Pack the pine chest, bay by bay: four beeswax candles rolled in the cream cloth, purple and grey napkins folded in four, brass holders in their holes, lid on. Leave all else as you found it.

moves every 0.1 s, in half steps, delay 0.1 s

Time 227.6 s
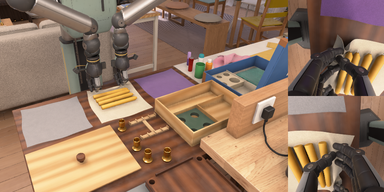C533 R440665521498600503455496589000t500492644i523502645m500507647r477502645e392549485 L471665538499600502553502415000t500508645i523507643m500492649r477508643e529556567

Rt500502499
hold
hold
hold
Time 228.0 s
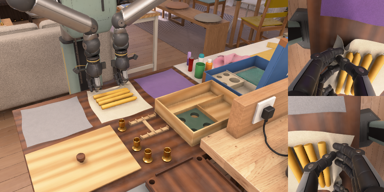C533 R440665521498600503455496589000t500493644i523502645m500507647r477502645e392549485 L471665538499600502553502415000t500508645i523507643m500492649r477508643e529556567

hold
hold
hold
hold
hold
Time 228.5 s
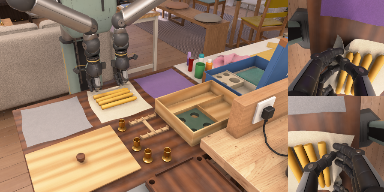C533 R440665521498600503455496589000t500493644i523502645m500507647r477502645e392549485 L471665538499600502553502415000t500508645i523507643m500492649r477508643e529556567

hold
hold
hold
hold
hold
hold
hold
hold
hold
hold
hold
hold
hold
hold
hold
hold
hold
hold
Rm500497499
Rt500501499
hold
hold
hold
hold
hold
hold
Rt500502500m500496499
hold
hold
hold
hold
Rt500502499
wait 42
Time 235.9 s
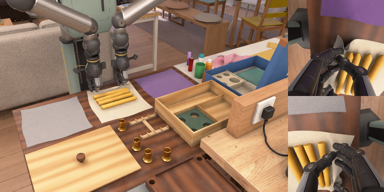C533 R440665521498600503455496589000t500492644i523502645m500507648r477502645e392549485 L471665538499600502553502415000t500508645i523507643m500492649r477508643e529556567

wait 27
Rt500501499i500501500m500497498r500501500
Rt500495500i500508501m500504499r500508501
R499498503t500486500i500515501m500509499r500516501
Rt500482501i500520501m500515500r500518501
Rm500515500r500516501
Ri500511500
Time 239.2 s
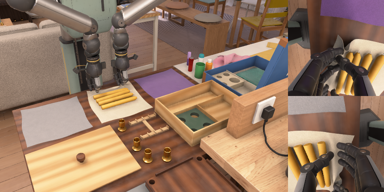C533 R440665521498600503455496589013t500483645i523514646m500514647r477514646e392549485 L471665538499600502553502415000t500508645i523507643m500492649r477508643e529556567

hold
hold
hold
hold
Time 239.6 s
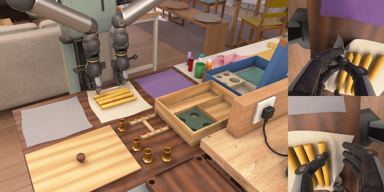C533 R440665521498600503455496589033t500474645i523524646m500524647r477524647e392549485 L471665538499600502553502415000t500508645i523507643m500492649r477508643e529556567

hold
R499500503
hold
R498500505497500499500
R497502508
R498502510
R497502508499502498500
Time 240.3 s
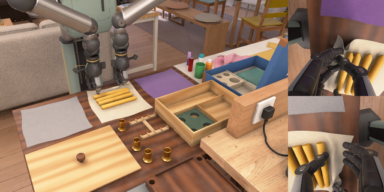C533 R440665522499600502455497589033t500474645i523524646m500524647r477524647e393549485 L471665538499600502553502415000t500508645i523507643m500492649r477508643e529556567

R497504508496502497500
R497504508 L499498503
R499504507
R498506505
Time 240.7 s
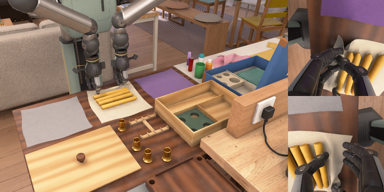C533 R439666523500600501456499590033t500474645i523524646m500524647r477524647e394550485 L471665538499600502553502415000t500508645i523507643m500492649r477508643e529556567

R498506505
R498506505
R499506503
R498506501
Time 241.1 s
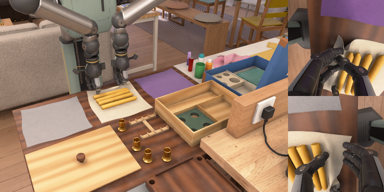C533 R439668524500600501456499590033t500474645i523524646m500524647r477524647e395551485 L471665538499600502553502415000t500508645i523507643m500492649r477508643e529556567

R499506503e508500503
R501506502e508500503
R501504502
R499504503
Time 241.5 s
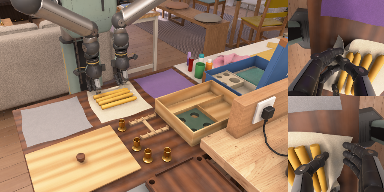C533 R439669523500600500456499590033t500474645i523524646m500524647r477524647e396551485 L471665538499600502553502415000t500508645i523507643m500492649r477508643e529556567

hold
R499502503r500501500
R499504503
hold
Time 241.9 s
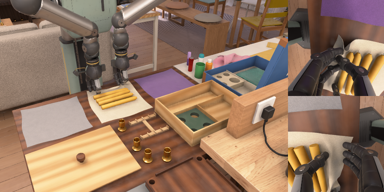C533 R439670523500600500456500590033t500474645i523524646m500524647r477524647e396552485 L471665538499600502553502415000t500508645i523507643m500492649r477508643e529556567

Rr500501500
hold
Rm500501500
Rr500501500
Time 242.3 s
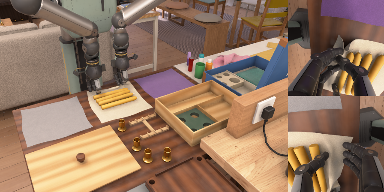C533 R439670523500600500456500590033t500474645i523524646m500524647r477524647e396552485 L471665538499600502553502415000t500508645i523507643m500492649r477508643e529556567

R499502503500500500500
hold
Rr500501500
Rt500503500i500498500m500498500r500498500
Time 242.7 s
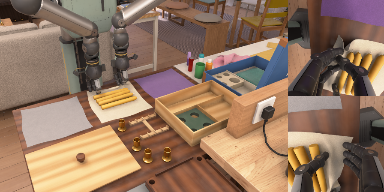C533 R439670523500600500456500590033t500474645i523525646m500524646r477524646e396552485 L471665538499600502553502415000t500508645i523507643m500492649r477508643e529556567

Rt500505500i500496500m500495500r500495500
hold
Rt500505500i500496500m500495500r500495500
Rt500505500i500496500m500495500r500495500
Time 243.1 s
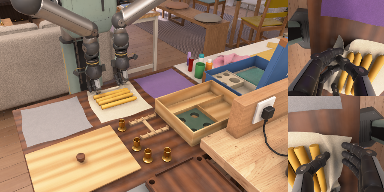C533 R439670523500600500456500590026t500477645i523521646m500520646r477520646e396552485 L471665538499600502553502415000t500508645i523507643m500492649r477508643e529556567

Rt500505500i500496500m500495500r500495500
Rt500505500i500496500m500495500r500495500
Rt500505500i500496500m500495500r500495500
Rt500505500i500496500m500495500r500495500
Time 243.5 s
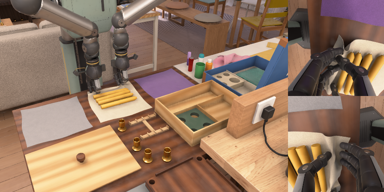C533 R439670523500600500456500590018t500480645i523518646m500516646r477516646e396552485 L471665538499600502553502415000t500508645i523507643m500492649r477508643e529556567

Rt500505500i500496500m500495500r500495500
Rt500505500i500496500m500495500r500495500
Rt500505500i500496500m500495500r500495500
Rt500506500i500496500m500495500r500495500
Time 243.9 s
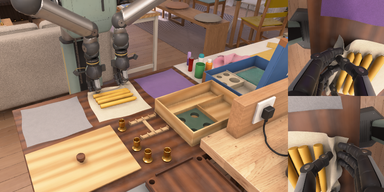C533 R439670523500600500456500590007t500485645i523513646m500510647r477510647e396552485 L471665538499600502553502415000t500508645i523507643m500492649r477508643e529556567

Rt500506500i500496500m500495500r500495500
Rt500506500i500496500m500495500r500495500
Rt500506500i500496500m500495500r500495500
R497504504t500501499i500496500m500494499r500495500
